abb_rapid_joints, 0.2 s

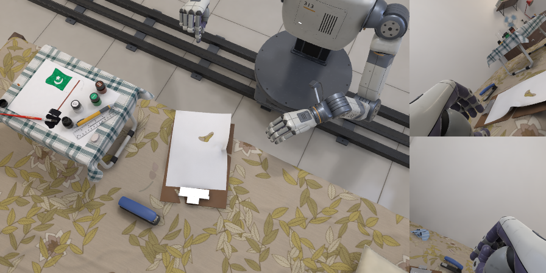R joints 72 104 -46 141 -125 33 -109, 459 -298 846, 69 30 -66, 70 -3 72, 0, tips 21 44 80, 17 48 124, 6 44 75, -10 40 66, -22 39 60. L joints 23 12 -17 124 -143 63 172, 548 28 636, 49 -43 -76, -55 52 -65, 26, tips 15 -26 124, 21 -67 125, 4 -67 125, -12 -68 121, -28 -69 109. Torso joints 283. Camera 1127 91 1876, -34 -20 -92, -46 89 -2
T_ROB_R: MoveAbsJ [71.7,104.2,-46.0,141.0,-125.5,33.5,-109.1], vmax, fine, tool0;
T_ROB_R: g_MoveTo 0.0;
T_ROB_R: Set_thumb [21.2,44.2,80.1];
T_ROB_R: Set_index [17.2,48.0,124.2];
T_ROB_R: Set_middle [5.8,43.7,74.8];
T_ROB_R: Set_ring [-10.2,40.2,66.4];
T_ROB_R: Set_little [-22.4,38.6,60.0];
T_ROB_L: MoveAbsJ [22.7,11.6,-16.8,124.0,-142.9,63.4,172.1], vmax, fine, tool0;
T_ROB_L: g_MoveTo 25.8;
T_ROB_L: Set_thumb [15.1,-26.3,124.1];
T_ROB_L: Set_index [21.1,-66.9,124.9];
T_ROB_L: Set_middle [3.7,-67.4,125.2];
T_ROB_L: Set_ring [-12.4,-67.9,121.2];
T_ROB_L: Set_little [-27.8,-69.4,109.4];
Set_torso [283.5];

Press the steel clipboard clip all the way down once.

T_ROB_R: MoveAbsJ [72.1,97.2,-50.0,140.1,-131.4,32.9,-99.6], vmax, fine, tool0;
T_ROB_R: Set_thumb [21.1,44.1,79.8];
T_ROB_R: Set_index [16.9,47.7,124.7];
T_ROB_R: Set_middle [5.7,43.7,74.7];
T_ROB_R: Set_ring [-10.1,40.0,66.8];
T_ROB_R: Set_little [-22.2,38.7,60.1];
T_ROB_L: MoveAbsJ [24.6,6.7,-10.4,129.3,-144.6,78.6,173.0], vmax, fine, tool0;
T_ROB_L: g_MoveTo 26.3;
T_ROB_L: Set_thumb [15.1,-25.9,124.0];
T_ROB_L: Set_index [21.1,-67.5,124.9];
T_ROB_L: Set_ring [-12.5,-67.4,121.1];
T_ROB_L: Set_little [-27.7,-69.4,109.4];
